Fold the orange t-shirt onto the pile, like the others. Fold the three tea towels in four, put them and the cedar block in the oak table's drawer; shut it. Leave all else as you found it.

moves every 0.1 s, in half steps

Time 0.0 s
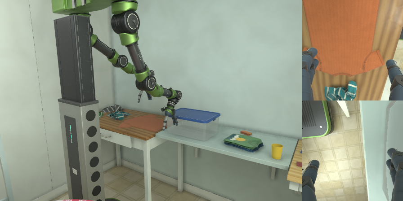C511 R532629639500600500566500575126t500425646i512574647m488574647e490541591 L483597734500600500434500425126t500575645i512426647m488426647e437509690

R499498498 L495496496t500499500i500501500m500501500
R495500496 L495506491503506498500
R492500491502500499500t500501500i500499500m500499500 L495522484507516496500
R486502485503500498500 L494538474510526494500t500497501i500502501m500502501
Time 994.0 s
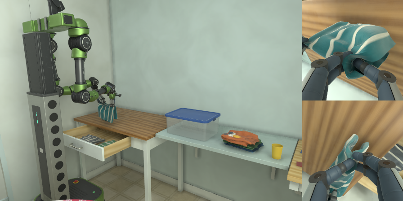C511 R408612749496595530492529405000t500495641i512508645m488508645e371569638 L379612773549586490437543565000t500507644i512493646m488491646e292569718

R471520464 L467520461501498502500
R470524462499498503500 L468524463
R471530464 L468528463500498504500
R471532464499498503500 L471532464
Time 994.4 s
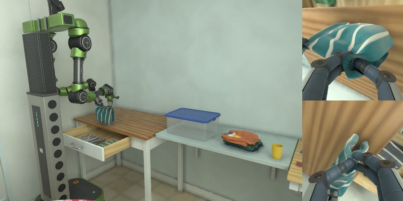C511 R404616743495595530492529405000t500495641i512508645m488508645e368568632 L374616767549587491437542565000t500507644i512493646m488491646e286570714

R471536464 L471534464
R473536463499500503500 L472536465499500503500
R474536464499500503500 L471534466
R476536468499500503500 L472534468
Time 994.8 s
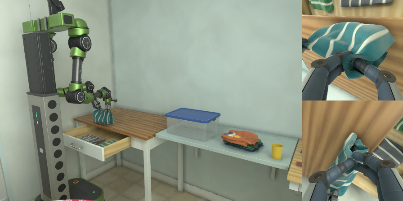C511 R399622737493595530492529405000t500495641i512508645m488508645e365567626 L370622761547588491436541565000t500507644i512493646m488491646e281569711

R477536469498498504500 L473534470501498502500
R477536469 L476534472501498502500
R478536471498498504500 L476536472500498504500
R478536471 L477536474
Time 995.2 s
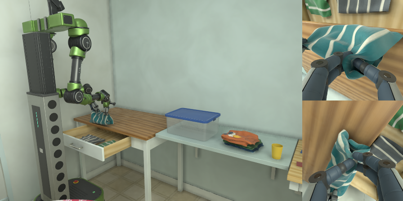C511 R396627733492595529492528404000t500495641i512508645m488508645e364566622 L366627757546588491435541564000t500507644i512493646m488491646e276569709

R480536475499500503500 L477536474
R481534476499500503500 L479534477
R486524480 L485524483
hold
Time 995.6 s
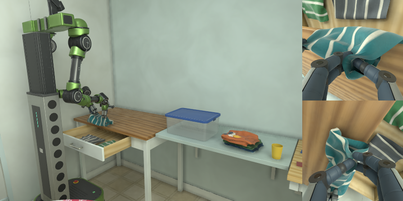C511 R393633729490595528491528404000t500495641i512508645m488508645e363565620 L363633753545589491435540564000t500507644i512493646m488491646e273568708

hold
R499502498
L497500499
hold
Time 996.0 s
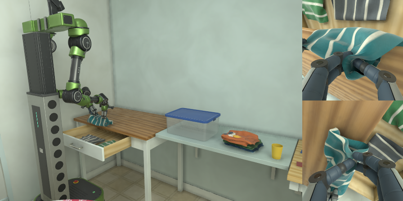C511 R393634729490595528491527404000t500495641i512508645m488508645e363565619 L363634753545589491435540564000t500507644i512493646m488491646e273568707

hold
R491508489498498501500 L489508490
R485516479498498504500 L483518480
R478524471 L476526472
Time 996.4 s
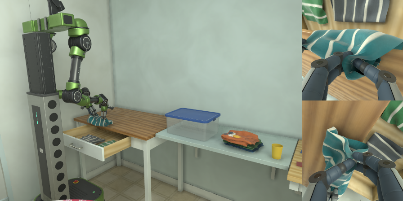C511 R391635727488595528491527404000t500495641i512508645m488508645e363564619 L361636751545589491435540564000t500507644i512493646m488491646e271568707

R476528468498498504500 L474526469
R474528469498498504500 L472528468502498499500
R476528468 L474528469
R476528468498498504500 L473528470
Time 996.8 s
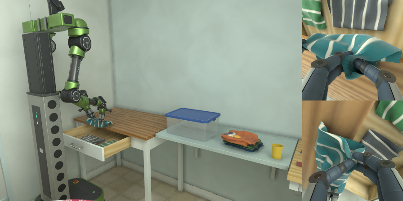C511 R387640722487595527491525404000t500495641i512508645m488508645e362563616 L357640746546589491435540564000t500507644i512493646m488491646e267567706

R476528468498498504500 L474528471
R477528469496496505500 L473528470
R477528469496496505500 L473528470
R477528469494498506500 L474526469502500499500
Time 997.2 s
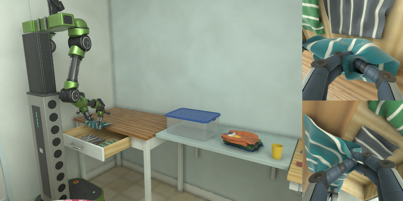C511 R384644717484596524492523403000t500495641i512508645m488508645e361562613 L354645741546589492435540564000t500507644i512493646m488491646e262565706

R477528469494498506500 L474528469
R475528470494498506500 L475528470
R475528470494498506500 L475528470
R478528471496498505500 L475526473
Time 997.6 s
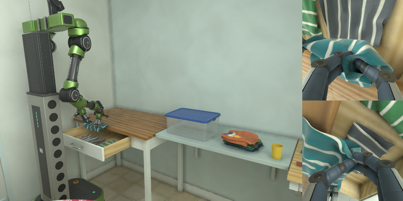C511 R380649713481596521492520402000t500495641i512508645m488508645e361561611 L350649736546588492435540565000t500507644i512493646m488491646e258564706

R479528473496498505500 L475528473
R479528473496498505500 L477528474
R480528475496498505500 L477528474
R480528475496498505500 L478528476498498501500
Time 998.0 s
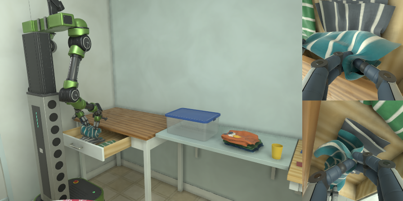C511 R377653709478596519492518402000t500495641i512508645m488508645e362561610 L347654732546588492435540565000t500507644i512493646m488491646e255563708

R482528474497498507500 L478528476
R481528476497498507500 L479528477
R483530475496498505500 L479528477499500503500
R482528478496496505500 L480528479
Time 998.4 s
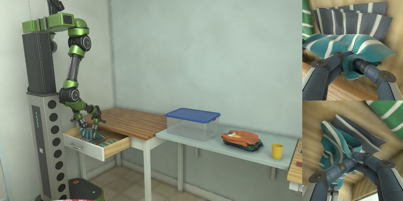C511 R374658705475595517492516402000t500495641i512508645m488508645e362561610 L344658728545589491435540564000t500507644i512493646m488491646e254563710

R485528479496496505500 L482526481
R489520486 L487520487498498501500
hold
R498504497498500501500
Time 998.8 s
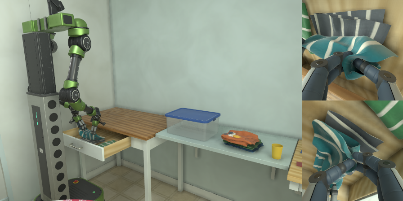C511 R372661703473595516493514401000t500495641i512508645m488508645e362561610 L342661726545589491434540564000t500507644i512493646m488491646e254563712

hold
R499500498
hold
hold
hold
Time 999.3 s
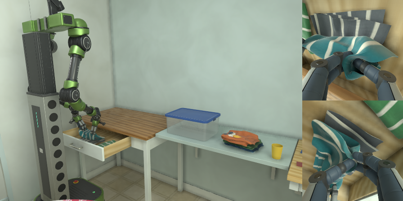C511 R372661703473595515493514401000t500495641i512508645m488508645e362561610 L342661726545589491434540564000t500507644i512493646m488491646e254563712

R495504491 L491504493498500504500
R489508486498498501500 L487506487495500508500
R485512479498498504500 L483510480492500510500
R484512477496500505500 L483512480491498512500
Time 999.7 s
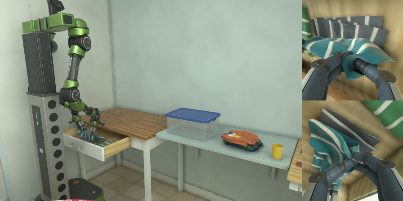C511 R370662701472595515493513401000t500495641i512508645m488508645e363561609 L340663724542590488433539563000t500507644i512493646m488491646e254563712

R483512475 L483512480491498512500
R482512478495500503500 L482512478491498512500
R482514478 L480512479491498512500
R482514478495498503500 L480514479491498512500
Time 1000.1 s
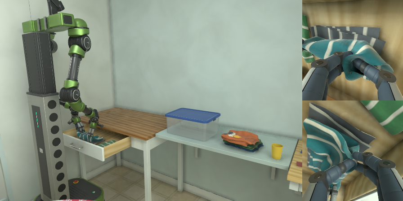C511 R367665697471595512492511401000t500495641i512508645m488508645e364560608 L338665721536592484430538561000t500507644i512493646m488491646e255564713

R482514478 L480514479492498510500
R482514478496498505500 L480514479493500509500
R482514478496498505500 L480514479493500509500
R484514477496498505500 L480514479494500510500
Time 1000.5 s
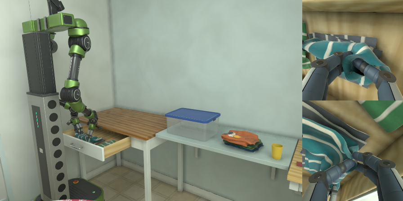C511 R365667694469594510493508401000t500495641i512508645m488508645e365560607 L335667717532593480428537559000t500507644i512493646m488491646e256564714

R484516477495498503500 L480516479494498510500
R483516475495498503500 L482516478494498510500
R481516476495498503500 L480516479494498510500
R482516478496498505500 L482516481495500508500
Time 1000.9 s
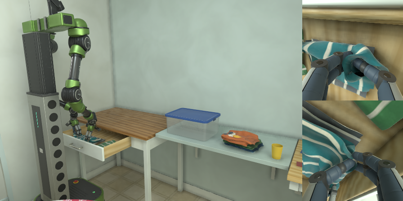C511 R362669690467594508493506400000t500495641i512508645m488508645e367560606 L332670714527594477426535558000t500507644i512493646m488491646e258564715

R488512484 L485510486497500507500
R494506490
hold
hold
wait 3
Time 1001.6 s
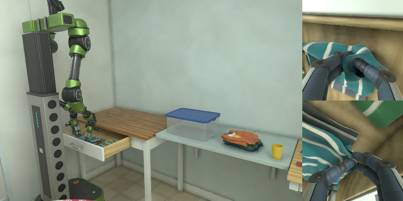C511 R361670689466594507494505400000t500495641i512508645m488508645e368560606 L331671712525594476426534558000t500507644i512493646m488491646e258565716

R506490506 L502488508502498499500
R510482513501500497500 L509476515501498497500
R514472520502500496500 L512466521502498496500
R517470520504500495500 L514462524502500496500
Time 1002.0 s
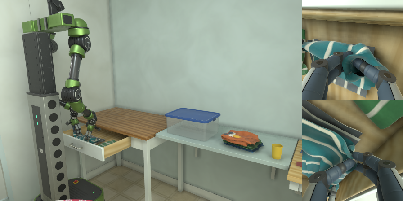C511 R362668691467594508494506400000t500495641i512508645m488508645e367559606 L333667714527594477426535558000t500507644i512493646m488491646e257564715

R518468522505500497500 L514460524502500496500
R518470522505502497500 L516460523502500496500
R518470522505502497500 L516460523504500495500
R518468522 L517462525504498495500
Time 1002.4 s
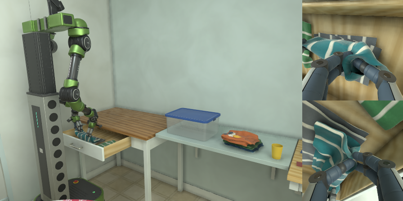C511 R365663694469594511493509401000t500495641i512508645m488508645e364559605 L335660718529593478427536558000t500507644i512493646m488491646e256564712

R519468524504500495500 L517462525504500495500
R517468525504500495500 L517462525501498495500
R519470524504500495500 L516460523501500495500
R519470524504500495500 L517460525504500495500
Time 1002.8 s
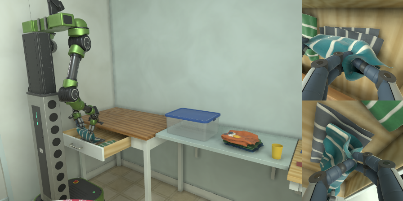C511 R368658698471595513493511401000t500495641i512508645m488508645e363559605 L338655722532592479428538558000t500507644i512493646m488491646e255563710

R519468524504500495500 L519460524504500495500
R519468524504500495500 L519462524504500495500
R519468524504502495500 L519462524504500495500
R519468524505502492500 L519462524504500495500
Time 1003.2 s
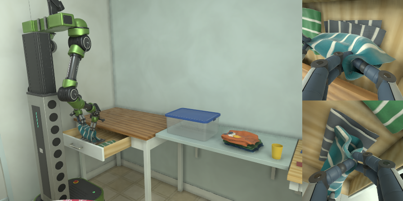C511 R372652702474595515493514401000t500495641i512508645m488508645e362559606 L342648726534592481430539560000t500507644i512493646m488491646e255563708

R517468525 L520462525504500495500
R519470524505500492500 L520462525504500495500
R520468525 L520462525504500495500
R520470525503500493500 L519462524504500495500
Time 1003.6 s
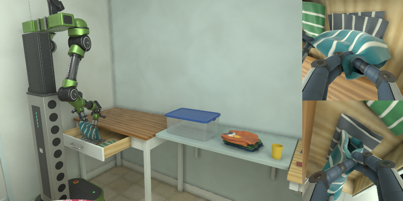C511 R375647707477596517493516402000t500495641i512508645m488508645e361559606 L345642730537591483431539560000t500507644i512493646m488491646e256563707

R520468525503502493500 L520462525503500493500
R516470523504502495500 L517464525503500493500
R512478516504502495500 L513472518
hold
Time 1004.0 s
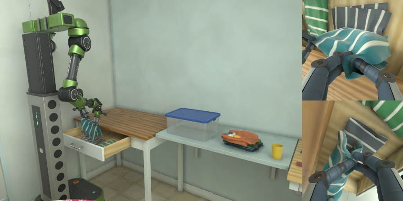C511 R377643710480596519492518402000t500495641i512508645m488508645e361559607 L348637734540590484432541561000t500507644i512493646m488491646e257564705

hold
R500498500
hold
hold
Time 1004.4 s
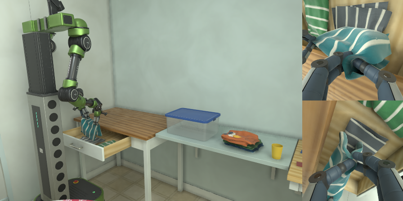C511 R378643711481596520492519402000t500495641i512508645m488508645e362559607 L348636734540590484432541561000t500507644i512493646m488491646e257564705

hold
hold
hold
hold
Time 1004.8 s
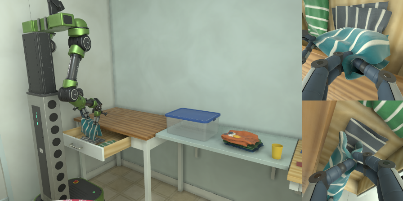C511 R378643711481596520492519402000t500495641i512508645m488508645e362559607 L348636734540590484432541561000t500507644i512493646m488491646e257564705

hold
hold
hold
hold
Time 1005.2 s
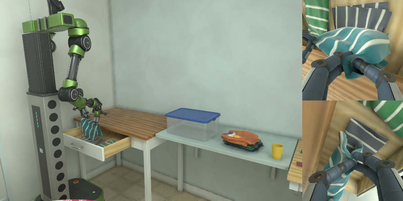C511 R378643711481596520492519402000t500495641i512508645m488508645e362559607 L348636734540590484432541561000t500507644i512493646m488491646e257564705

hold
hold
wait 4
R505494504 L503496505502500499500
R511488507502500499500 L509494511503500498500
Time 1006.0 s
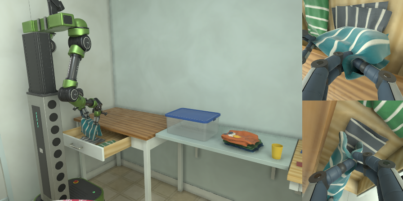C511 R378642711481596520492519402000t500495641i512508645m488508645e362559607 L348636734540590485432541561000t500507644i512493646m488491646e257564705

R517484513503500498500 L514494515
R517484513 L515494517503500498500
R516486516503500498500 L515496517503500498500
R515488514503500498500 L515498517503500498500
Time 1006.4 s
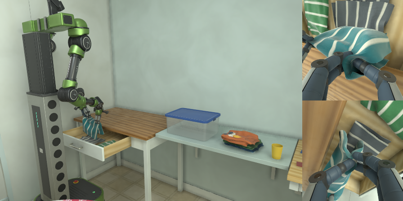C511 R381640713482596522493521402000t500495641i512508645m488508645e360560608 L351635737541590486433540562000t500507644i512493646m488491646e259564705

R516492516 L515500517505500497500
R519494516 L517502518
R520496518501500497500 L517506518505500497500
R519496516 L518508519
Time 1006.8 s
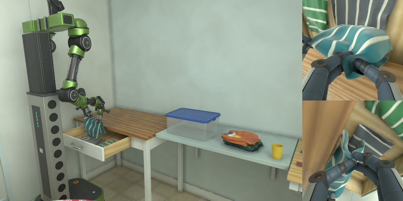C511 R384639716483596523493522403000t500495641i512508645m488508645e360561611 L354636740543590488434540563000t500507644i512493646m488491646e262565706

R517498513502500499500 L514512515503498498500
R513498511502500499500 L512512512503498498500
R507500503 L504514502
R497504495 L497514495502500499500
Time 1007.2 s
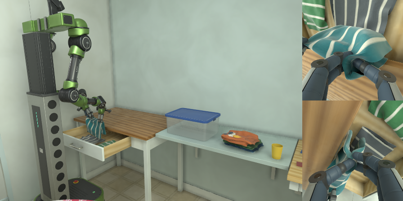C511 R386639718483596523493522403000t500495641i512508645m488508645e360562613 L356638741544589490433540563000t500507644i512493646m488491646e264566706

R489508486 L487516487
R485512479498500501500 L482518481
R482514474 L478520476
R479514473 L477520474
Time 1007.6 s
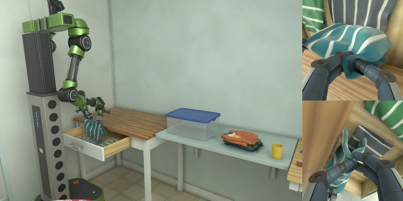C511 R383641715483596523493522403000t500495641i512508645m488508645e360561611 L353641738544589490434540563000t500507644i512493646m488491646e261565706

R479516473498498501500 L477520474499500503500
R480516475498498504500 L477520474
R480518475496500505500 L477520474498500504500
R480518475496500505500 L477520474498500504500
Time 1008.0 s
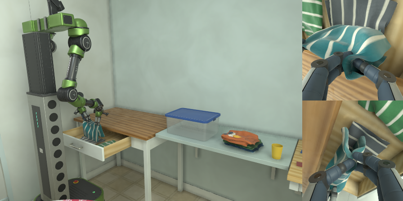C511 R380644711481596521493520402000t500495641i512508645m488508645e359560609 L350644734543590489433540563000t500507644i512493646m488491646e258564707

R478520471496500505500 L476520472496500505500
R478520471496500505500 L476520472
R477522469497500507500 L475522470496500505500
R478520471497500507500 L475520470
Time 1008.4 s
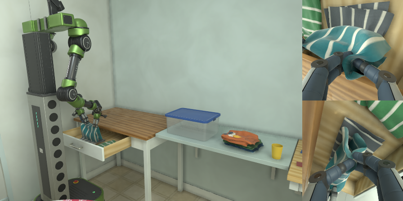C511 R376647706479596519492518402000t500495641i512508645m488508645e360559606 L347647730541590487432539562000t500507644i512493646m488491646e256563708

R484516477 L480514479499500505500
hold
hold
hold
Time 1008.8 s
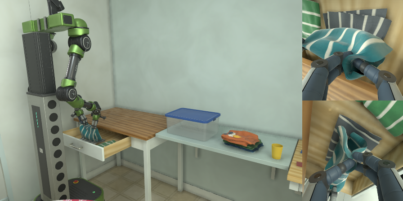C511 R375649704477596519492517402000t500495641i512508645m488508645e359558605 L345649728540591487432539562000t500507644i512493646m488491646e255563709

L497502499500500500500
hold
hold
hold
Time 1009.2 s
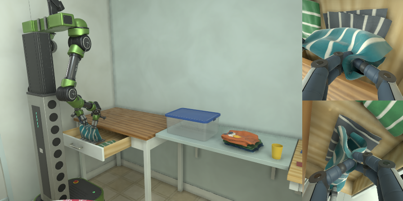C511 R375649704477596519492517402000t500495641i512508645m488508645e359558605 L345649728540591487432539562000t500507644i512493646m488491646e255563709

hold
hold
hold
hold
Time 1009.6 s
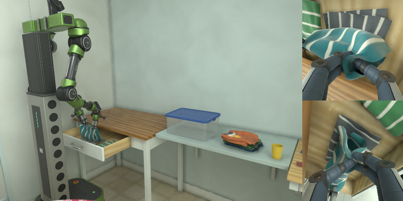C511 R375649704477596519492517402000t500495641i512508645m488508645e359558605 L345649728540591487432539562000t500507644i512493646m488491646e255563709

hold
hold
hold
hold
hold
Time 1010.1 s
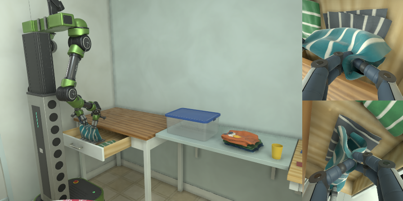C511 R375649704477596519492517402000t500495641i512508645m488508645e359558605 L345649728540591487432539562000t500507644i512493646m488491646e255563709

hold
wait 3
R492502491498500501500 L489504490498500504500
R486508480497498502500 L483508482496500505500
R479512473496498505500 L477514474493500509500
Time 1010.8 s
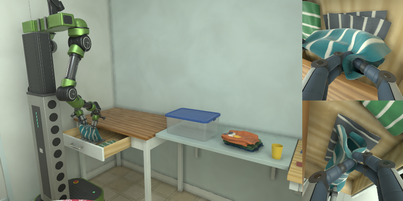C511 R374649703477596518492517402000t500495641i512508645m488508645e360558604 L344649727539591486432539562000t500507644i512493646m488491646e254563710

R478516471496498505500 L476516472493498509500
R478516471 L476516472492498510500
R479518473496498505500 L477518474492500510500
R482518474496498505500 L478518476492500510500
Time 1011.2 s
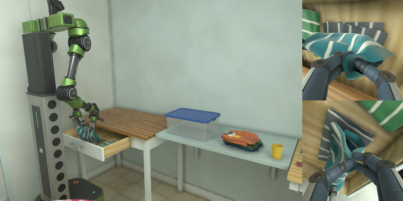C511 R370652698474595516493514401000t500495641i512508645m488508645e361557602 L340652722535592483429538560000t500507644i512493646m488491646e254563711

R483518475496498505500 L478520476493500509500
R483520475496498505500 L479520477495500508500
R482520478496498505500 L480520479495500508500
R483522480494498506500 L482522481495500508500
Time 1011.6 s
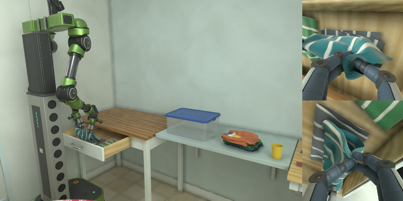C511 R367655694472595513493512401000t500495641i512508645m488508645e361556601 L337655718531593479428537559000t500507644i512493646m488491646e254563713

R484522481494500506500 L483522482497500507500
R486524480494500506500 L483524482497500507500
R487524482494498506500 L485524483498500508500
R488526484 L485526483498500508500
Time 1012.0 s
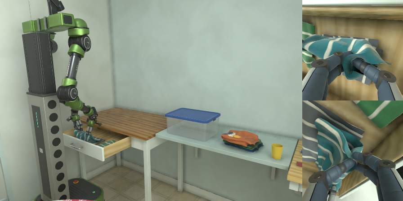C511 R365659692469594511493509401000t500495641i512508645m488508645e362557602 L335659716529593478427536558000t500507644i512493646m488491646e255563714

R489524486495498503500 L486526485498500508500
R493518488
R497508495497500502500 L492510495
hold
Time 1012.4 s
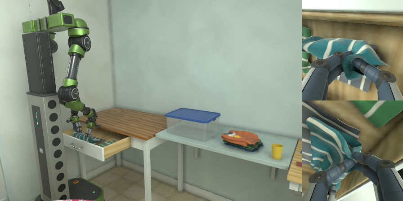C511 R363662689467594508494506400000t500495641i512508645m488508645e363557602 L334662713525594477426534558000t500507644i512493646m488491646e256564715

R500500500
hold
hold
R497504495 L492506495493498497500
R495510491498498501500 L488510491489496493500
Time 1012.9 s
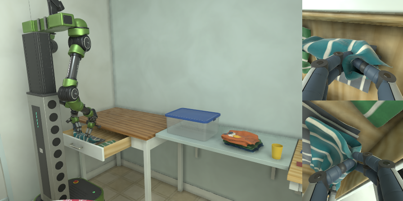C511 R363663689467594507494506400000t500495641i512508645m488508645e363558603 L334663713526594476426535557000t500507644i512493646m488491646e256564715

R493514488 L484516489485494490500
R494516490499498503500 L483516487484494489500
R492516491499498503500 L483518487484494489500
R492516491 L483518487484494489500
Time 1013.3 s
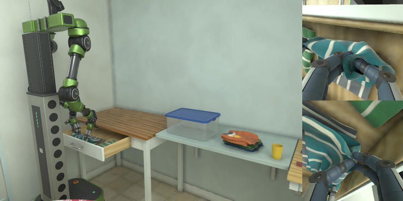C511 R362665688466594506495505400000t500495641i512508645m488508645e364558603 L331665711532589469427544551000t500507644i512493646m488491646e253563712

R492518491498498501500 L484518489482492490500
R494518490 L487518489482492490500
R494520490497500502500 L487520489484492489500
R495518491 L487520489486494488500
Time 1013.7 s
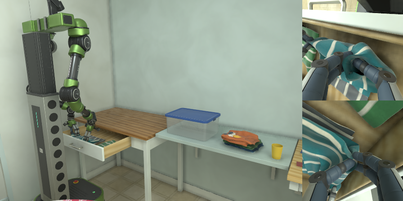C511 R361668686465594505495504400000t500495641i512508645m488508645e365558604 L330668709539584462428553544000t500507644i512493646m488491646e252562708

R493520492 L488520491486494488500
R494520494 L489520493486494488500
R494520494 L490522492487494489500
R496520493498500501500 L490522492487494489500
